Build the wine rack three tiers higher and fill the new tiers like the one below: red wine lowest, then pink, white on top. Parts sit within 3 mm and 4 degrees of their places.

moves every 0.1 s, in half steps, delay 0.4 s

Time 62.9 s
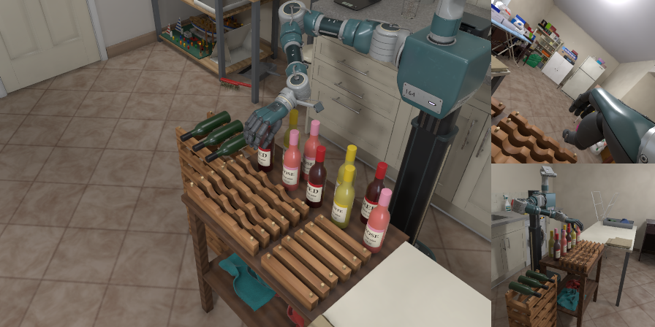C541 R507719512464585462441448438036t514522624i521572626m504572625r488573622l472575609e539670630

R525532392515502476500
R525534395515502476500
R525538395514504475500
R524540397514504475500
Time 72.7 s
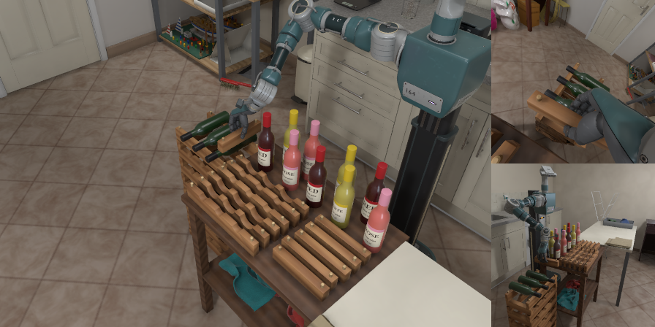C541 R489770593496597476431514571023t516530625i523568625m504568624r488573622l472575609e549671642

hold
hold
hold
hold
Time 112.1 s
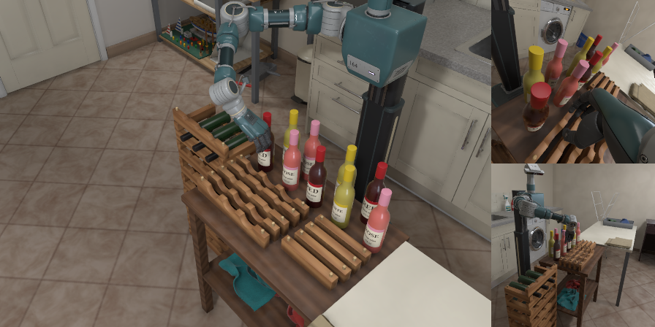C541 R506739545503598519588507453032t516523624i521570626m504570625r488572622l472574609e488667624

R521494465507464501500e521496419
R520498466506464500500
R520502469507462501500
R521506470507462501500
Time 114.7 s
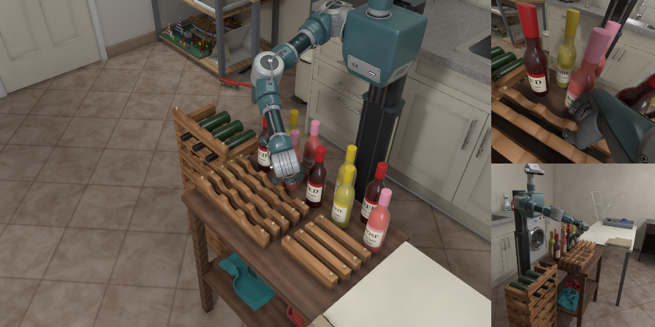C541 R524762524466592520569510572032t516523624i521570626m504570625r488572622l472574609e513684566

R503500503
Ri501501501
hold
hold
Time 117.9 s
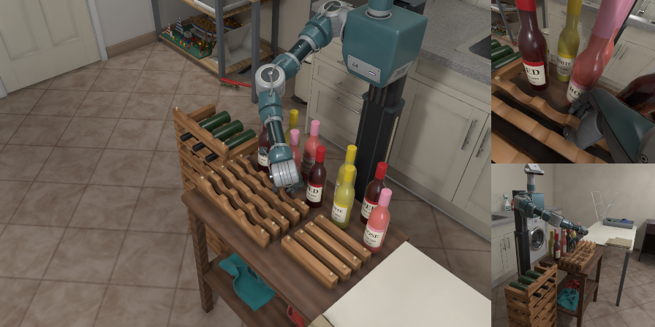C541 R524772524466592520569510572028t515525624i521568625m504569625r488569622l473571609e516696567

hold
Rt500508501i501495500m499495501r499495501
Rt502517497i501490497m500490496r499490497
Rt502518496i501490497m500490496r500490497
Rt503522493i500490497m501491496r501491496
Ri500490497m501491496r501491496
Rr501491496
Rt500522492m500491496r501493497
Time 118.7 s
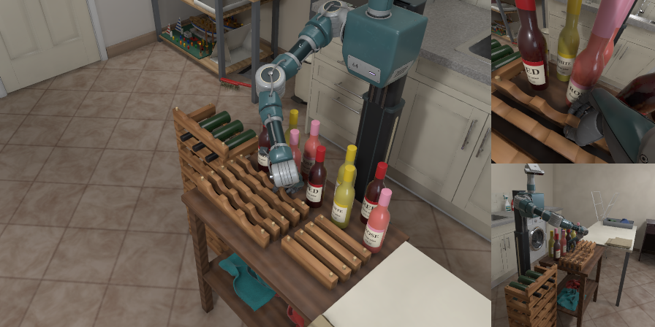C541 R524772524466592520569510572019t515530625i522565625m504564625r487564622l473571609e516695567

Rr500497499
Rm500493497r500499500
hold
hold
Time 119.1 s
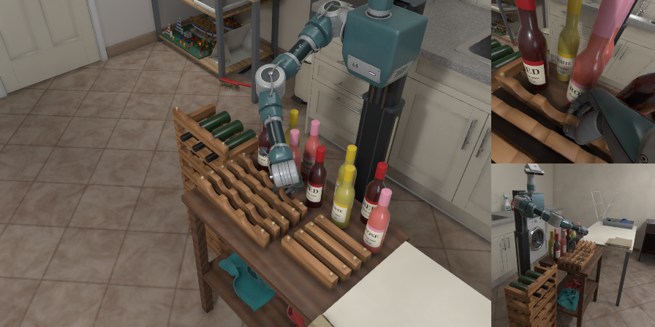C541 R524772524466592520569510572017t518531625i523564625m505561623r487558618l472571609e516695567

R501484501
R501470501
R503464500
R503464500
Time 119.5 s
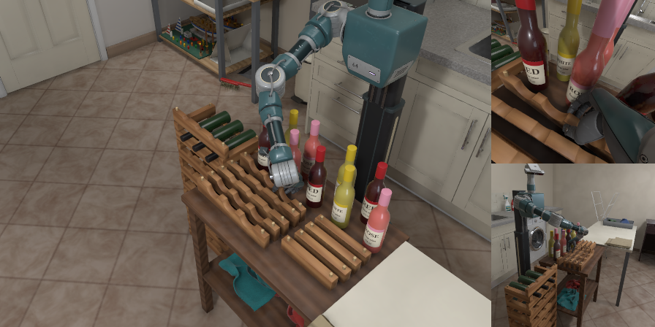C541 R524772524466592520569510572016t518531625i523564625m504561623r487557618l472571609e516695567

R501462499
R503460497
R501448499
R496434501
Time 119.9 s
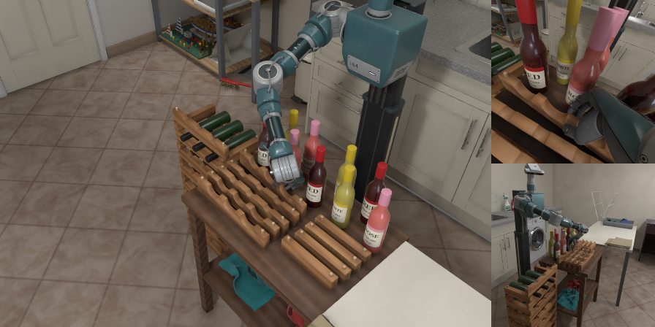C541 R524767524466592520569510572016t518531625i523564625m504561623r487557618l472571609e514693568

R482424507501500501500e479442504
R466420514e473430513
R445424527503500500500e468428527
R427436540503500500500e465434538
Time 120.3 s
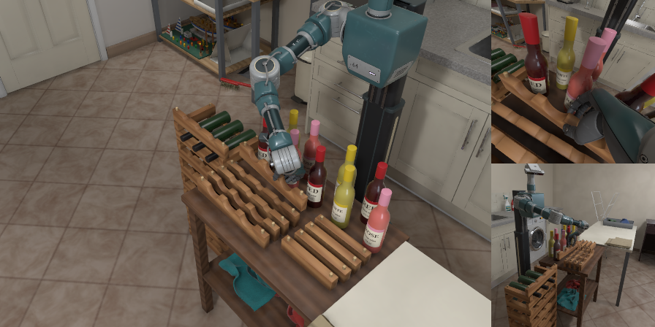C541 R524757524467592520569510572016t518531625i523564625m504561623r487557618l472571609e512689569

R415452548e465452541
R410468551
R407482554504500501500
R405490555
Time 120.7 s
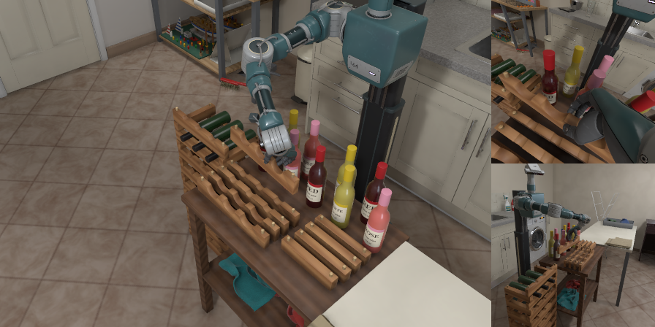C541 R514741528466592520569509572016t518531625i523564625m504561623r487557618l472571609e506675573

R408496558
R410500562
R415504568503500503500
R422506575
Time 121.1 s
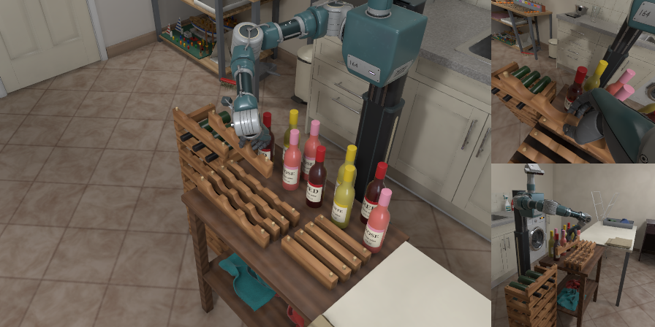C541 R494735540466592522569508572016t518531625i523564625m504561623r487557618l472571609e498668584

R437508586
R449510596503498503500
R471514603
R490516606503498503500
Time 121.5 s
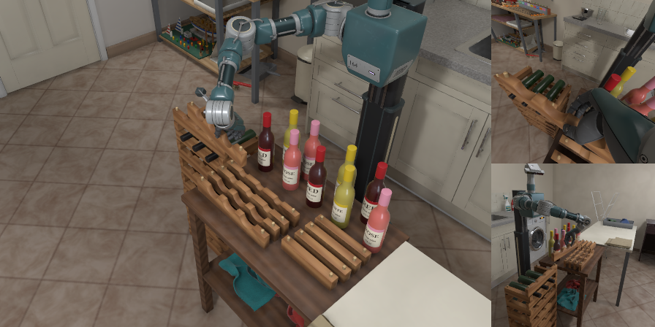C541 R474736554466591523569508572016t518531625i523564625m504561623r487557618l472571609e493668596

R512516607503496503500
R529516605503496503500
R541518600504496501500
R551518596504496501500
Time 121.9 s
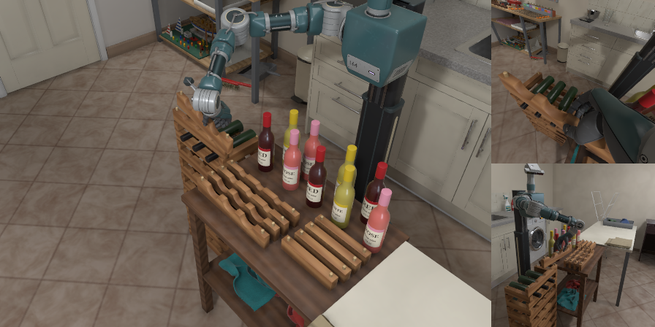C541 R464739575464591523568508573016t518531625i523564625m504561623r487557618l472571609e488668613

R557520596504496501500
R558522595
R557526593501496501500
R555530592503496503500
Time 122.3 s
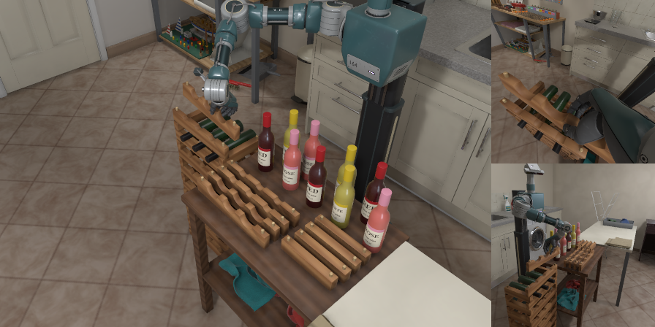C541 R470743598462590524565508575016t518531625i523564625m504561623r487557618l472571609e488669635

R550536583
R540540568503498500500e513482532
R524540541
R509534517
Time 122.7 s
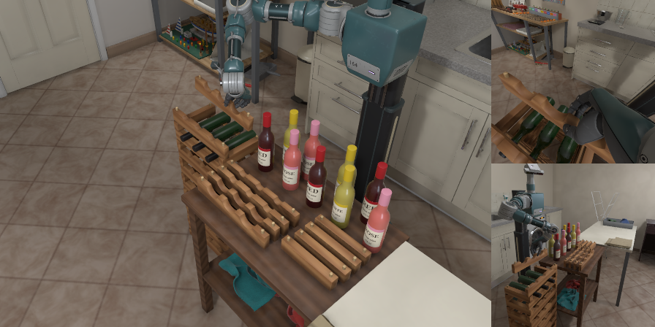C541 R482749618460589523562508578016t518531625i523564625m504561623r487557618l472571609e493671654

R506522506
hold
R503498500
hold
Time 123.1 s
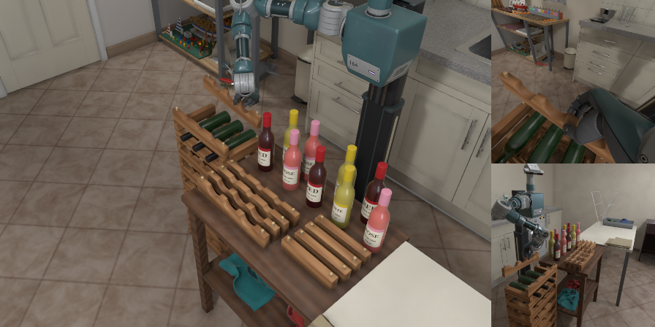C541 R488757631459588524561507579016t518531625i523564625m504561623r487557618l472571609e497669663

hold
R501504499500500497500
R501512499499500493500
R501520499497500492500
R501524499497500492500e501516501
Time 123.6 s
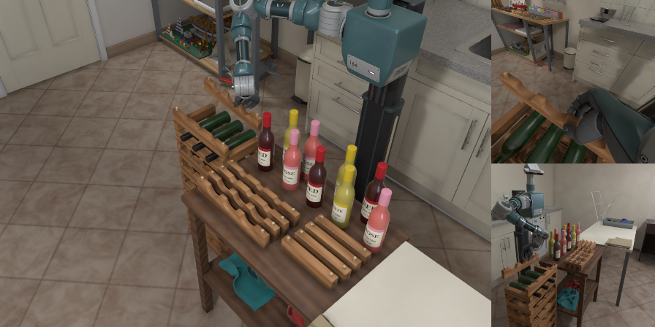C541 R488759631460588524562507579016t518531625i523564625m504561623r487557618l472571609e496671662

R503530500497500494500e501520501
R503532500
R501518499
R503504500500500500500
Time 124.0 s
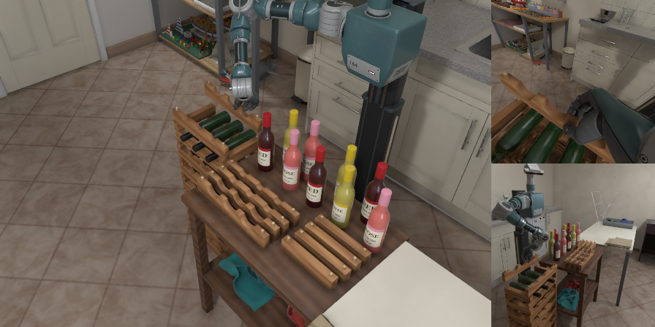C541 R488763631464591523562505578016t518531625i523564625m504561623r487557618l472571609e496671662

R503498500
hold
hold
hold
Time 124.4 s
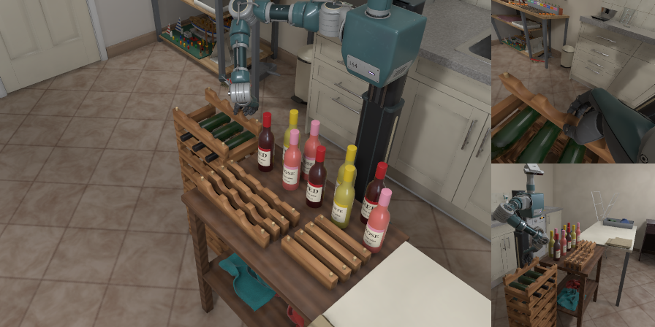C541 R488769631466592522562504578016t518531625i523564625m504561623r487557618l472571609e496675660

hold
hold
R503498497
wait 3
R503500500
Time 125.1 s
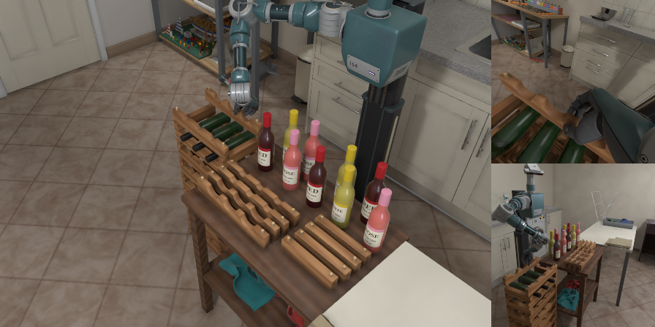C541 R488769631467592522562504578016t518531625i523564625m504561623r487557618l472571609e496675661

R501504499
R503508497
R503508497
R503508500
R503510500
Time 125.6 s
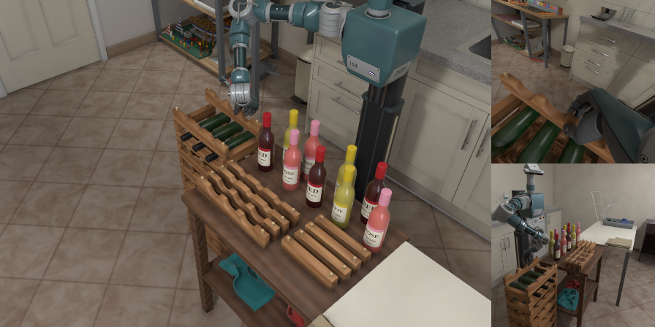C541 R488769631467592522562504578016t518531625i523564625m504561623r487557618l472571609e496675660

R503510500
R501510499
R503510497
R504510499
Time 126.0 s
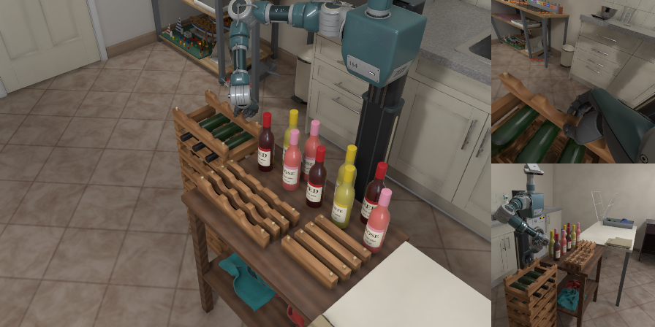C541 R488771630467592522562504578016t518531625i523564625m504561623r487557618l472571609e495676659

R504512499
hold
hold
hold
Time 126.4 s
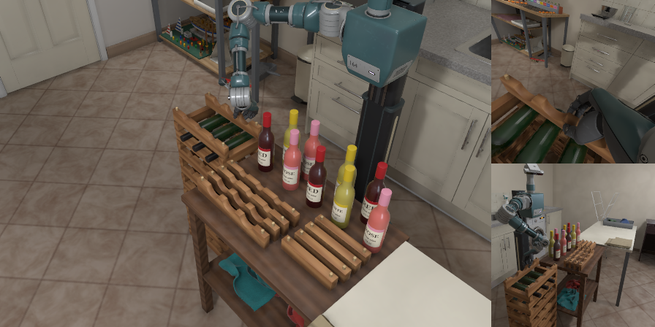C541 R488773630467592522562504578016t519531625i523564625m504561623r487558619l472571609e495677658

hold
hold
hold
Rt498521493i499490497
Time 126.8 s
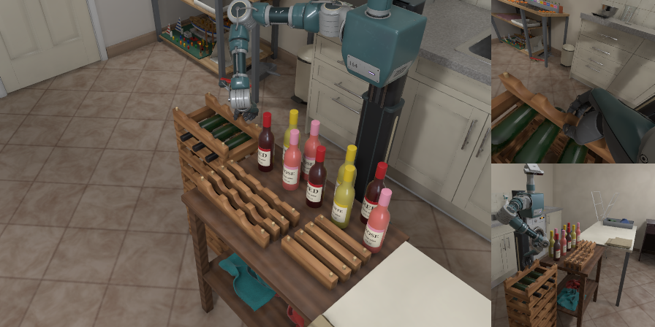C541 R488775630467592522562504578016t519531625i523564625m504561623r487558619l472571609e495678657

R501500499t499510497i499495499m500497499r500499500
Rt500499500i500501500m500501500r500501500
Rl500501500
R503498500t500499500i500502500m500502500r500502500l500502500
Rt500499500i500502500m500502500r500502500l500503500
Rt500497500i500503500m500503500r500503500l500504500
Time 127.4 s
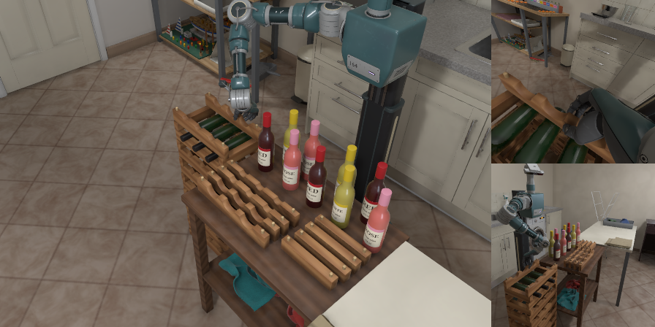C541 R488775630467592522562504578017t519531625i523564625m504561623r487558619l472571609e494678657

Rt498493500i499505500m500506501r500508501l500505500
Rt497494499i499504500r500509502l500502500
Ri498501500m500504501l501499500
Rt498499500i499500500m500502501r501504501l501497500
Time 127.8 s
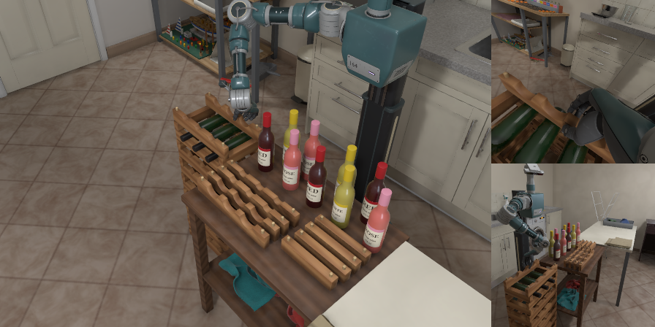C541 R488775630467592522562504578022t519529625i523567625m504564623r487561619l472573609e495678657

hold
Rl500499500
hold
hold
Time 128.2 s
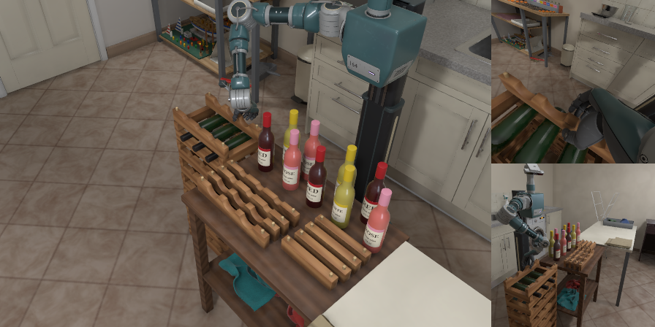C541 R488775630467592522562504578033t516522624i522571625m504570625r487570621l473574609e495678657

R501474499t499497500i499503500m500504500r500504500l500503500
R503446497t499492500i499509500m500509500r500509500l500509500
R507422496501504501500t500486500i500514500m500514500r500514500l500513500
R510408493503512503500t500483500i500517500m500516500r500516500l501512499
R517400480506520506500m500512500r500512500l501508499e504470513
R525402466509526508500e494472492
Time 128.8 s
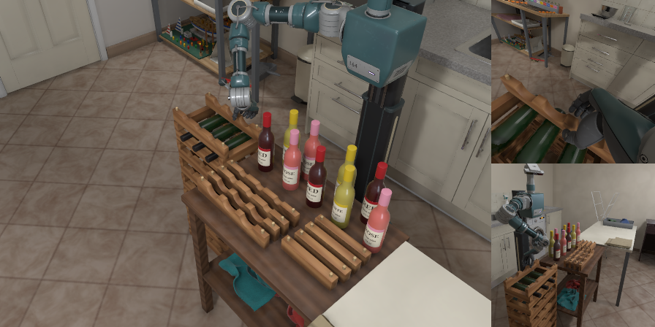C541 R488771630467592522562504578037t515521625i521572625m504573625r488573621l472575609e495677658

R534414452510530510500
R539430446511534511500l499503499
R545444443513536510500
R545456440511536508500
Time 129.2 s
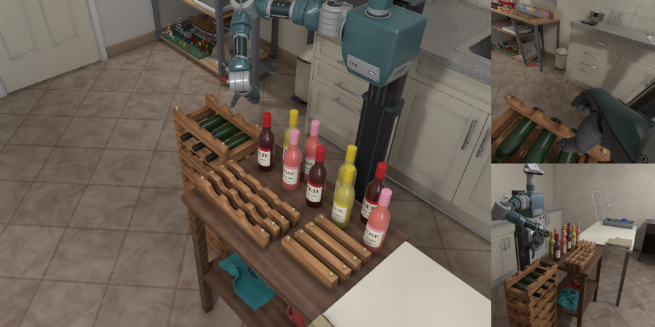C541 R491751627467590527570504572071t515504625i521590625m504590625r488591621l473590609e497671664

R544464439511536508500
R541466439513536507500e484488439
R535466439514536506500e486486438
R531464438516536504500
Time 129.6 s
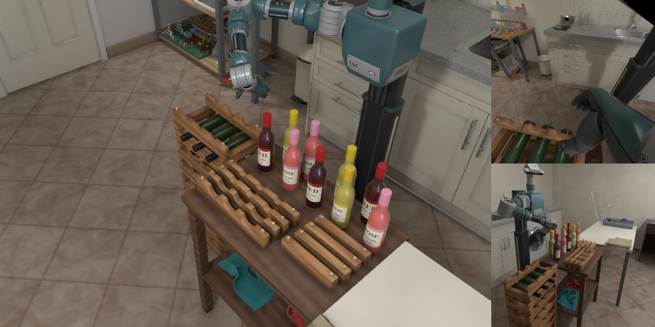C541 R499737616469585543585505552074t515502625i521591625m504591625r488592621l472593608e493667655

R528464438514534503500
R525462438516534501500
R520460438516534501500
R515460436517534500500e498486451
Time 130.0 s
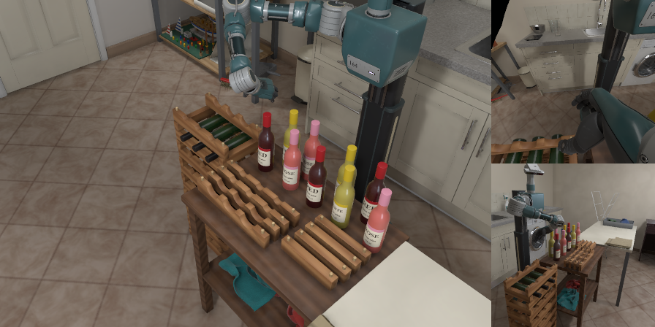C541 R507729604479578558596505528074t515502625i521591625m504591625r488592621l472593608e489665642

R511458438516534499500
R508458438516534496500
R506460438516534496500
R504462436517534494500
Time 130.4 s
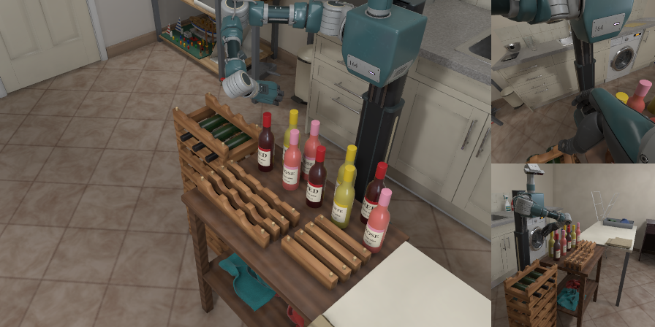C541 R512720590495571571600504504074t515502625i521591625m504591625r488592621l472593608e488664630

R503468438516532493500
R501478442513530493500
R500494452511526494500e503508466
R498510462510522496500e503514472
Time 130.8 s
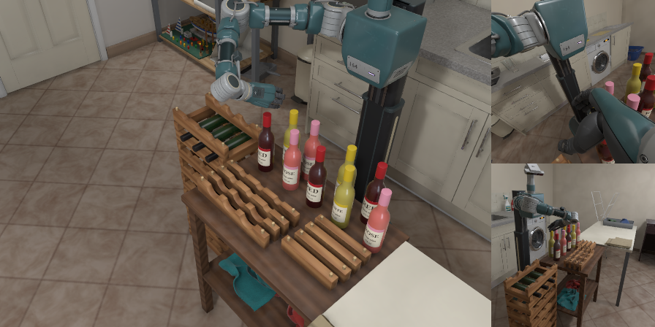C541 R514711577516561577598502478074t515502625i521591625m504591625r488592621l472593608e488662621

R499528476506514497500e503520480
R499534490e501522484
R501522499e501510490
R503508500500500500500e500508494
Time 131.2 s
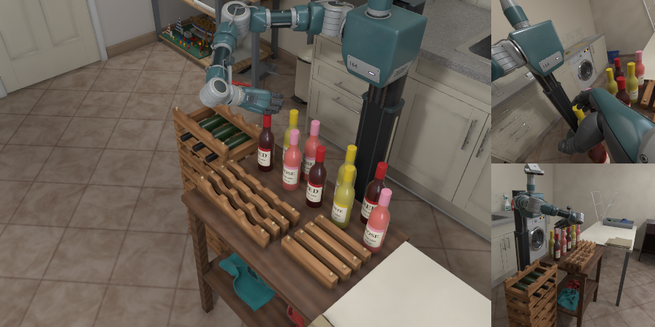C541 R514707565536552577591500458074t515502625i521591625m504591625r488592621l472593608e489663613

hold
hold
hold
hold
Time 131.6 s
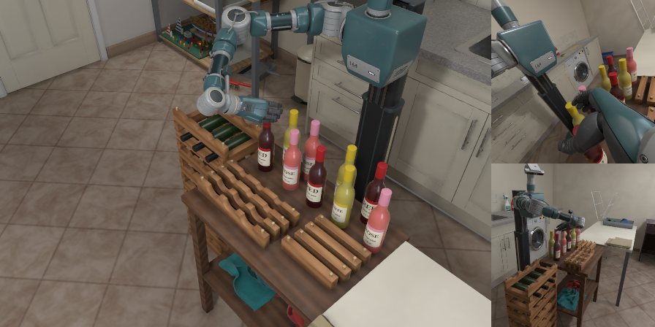C541 R513713563540550577589499454074t515502625i521591625m504591625r488592621l472593608e489666610

R503518500
R501540499
R503566497e506530483
R504582499e507540479
R504598499e510556473
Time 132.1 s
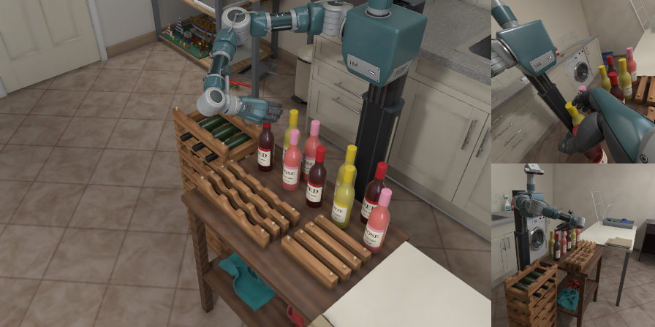C541 R513713563540550577589499454074t515502625i521591625m504591625r488592621l472593608e489666610

R503608500e514562469
R503610500e520562469
R504604501e523564466
R504588501
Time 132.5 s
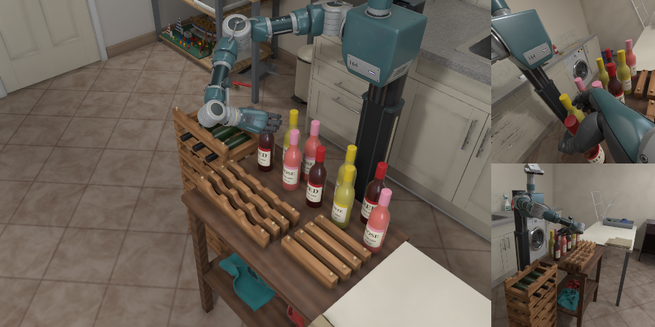C541 R513726562540550577589499454074t515502625i521591625m504591625r488592621l472593608e490673607

R504568501
R503548500
R503532500
R501520501
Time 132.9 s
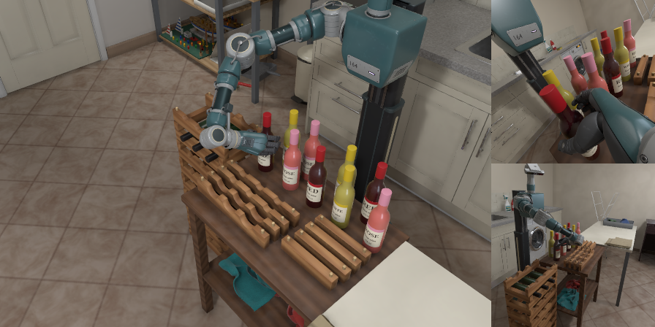C541 R513749562540550577589499454074t515502625i521591625m504591625r488592621l472593608e493686600

R503512500
R503506500
hold
hold
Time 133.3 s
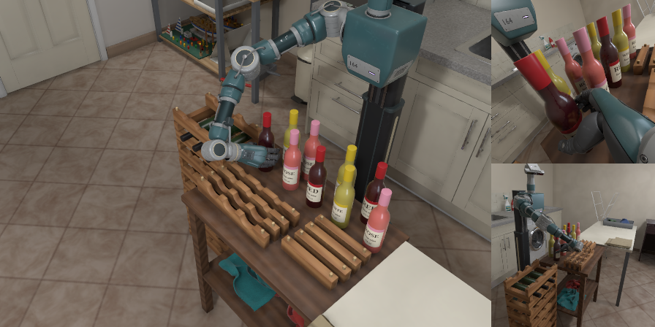C541 R513761562540550576589499454074t515502625i521591625m504591625r488592621l472593608e497695596

hold
hold
Rt502514500i500485500m500487500r500485500
Rt504530500i501488502m499490502r498487501
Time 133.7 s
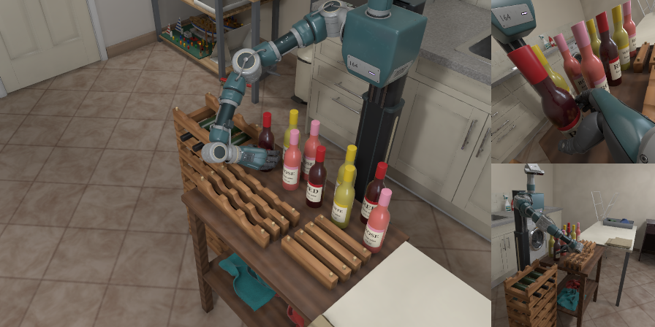C541 R513763562540550576589499454074t515502625i521591625m504591625r488592621l472593608e498696596

R503498500t504533498i502483499m500484497r497483499
Rt504535494i503483498m500484496r499484497
Rt502535493i503483498m500484496r500484497
Rt500536494m500486498r500484496
Rm500488498r500484496
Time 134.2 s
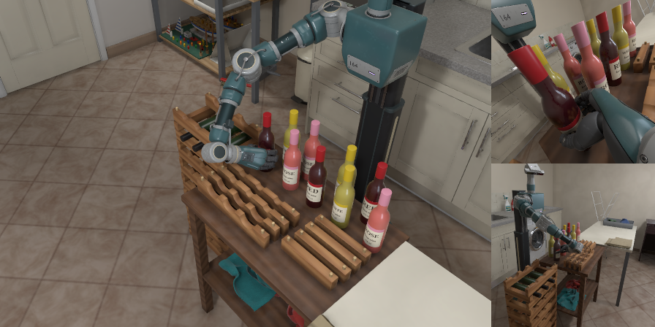C541 R513763562540551576589499454054t517514626i522583626m503583627r487580622l472593608e498696596

Rt499537493i499488499m501489498
Rm501490498r502486496
hold
hold
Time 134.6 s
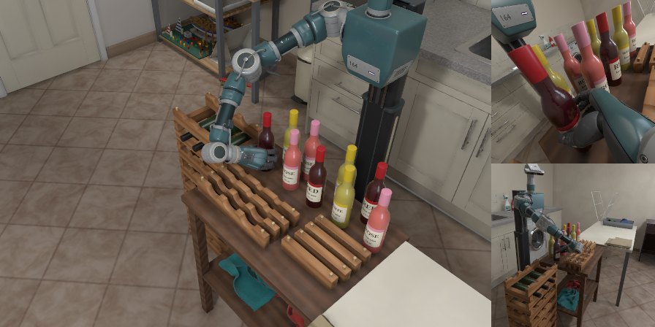C541 R513763562540551576589499454052t518512627i525579626m503579625r484573621l471593608e498696596

R503480500
R503462500500500500500e487472510
R500442500497506500500e479458524
R494432503494514503500e472454542
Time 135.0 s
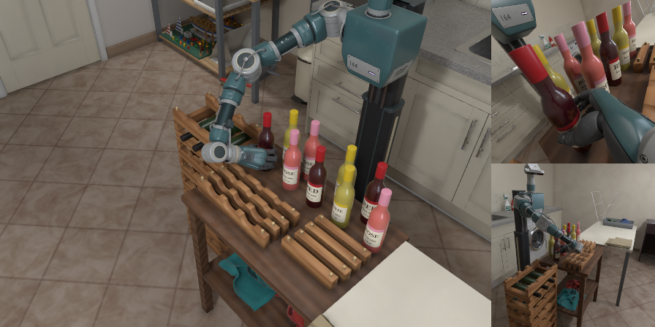C541 R513763562540551576589499454052t519512627i525579626m503579626r484572621l470593608e498696596

R484430507490522507500e469452562
R477438511489530509500e472452574
R470446513489534511500
R466454514489534511500e486470579
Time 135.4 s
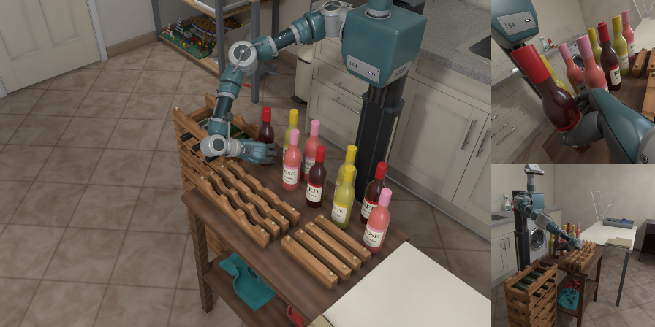C541 R513755562542552574587498452052t518512627i525579626m503579626r484572621l470593608e495691599

R463460514490534513500e493486581
R459466516490534516500
R456474516492534517500
R455476514493534516500
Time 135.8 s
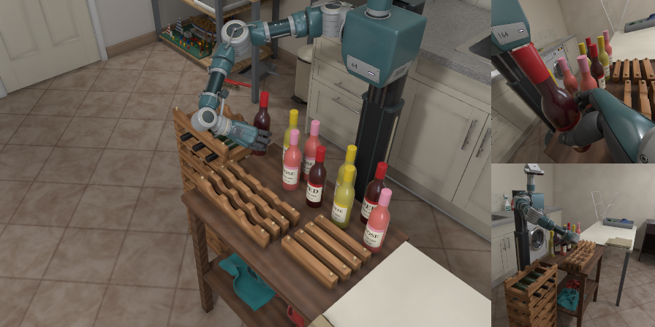C541 R507743564553561559575500434052t518512627i525579626m503579626r484572621l470593608e489680615

R453480516494532514500
R452484517494532517500
R452488517496534518500
R451488519499534518500e510480547
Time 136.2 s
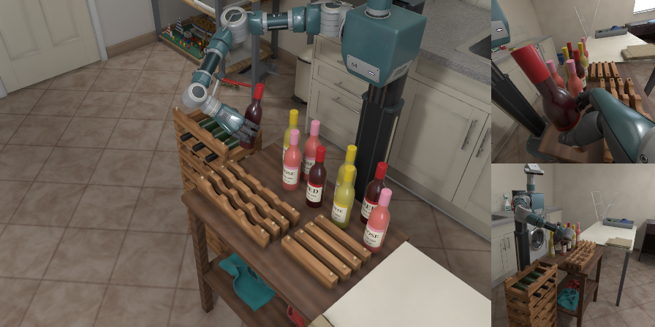C541 R498738567558571540555502417052t518512627i525579626m503579626r484572621l470593608e488676633

R451488519499532518500
R449492517499532518500
R449496517501534518500
R449496517504534518500
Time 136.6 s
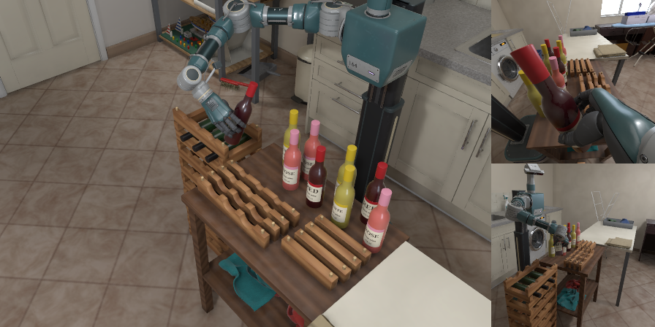C541 R487736570557579523533504406052t518512627i525579626m503579626r484572621l470593608e490673645

R451496519504532518500
R453496518504532518500
R455496520506534517500
R459496521506534517500
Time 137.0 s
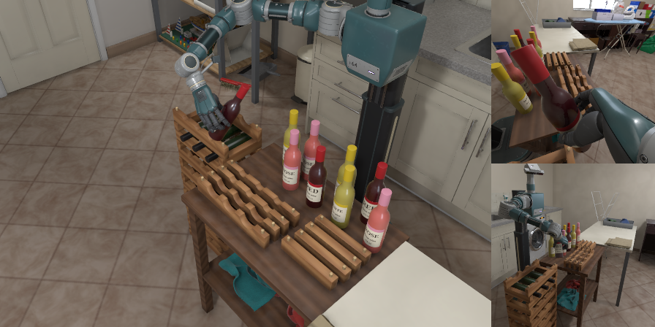C541 R475735574550586510507507401052t518512627i525580626m503579626r484572621l470593608e493670655

R463496523506534517500
R465496524507534516500
R469496526507534516500
R472496526510532516500
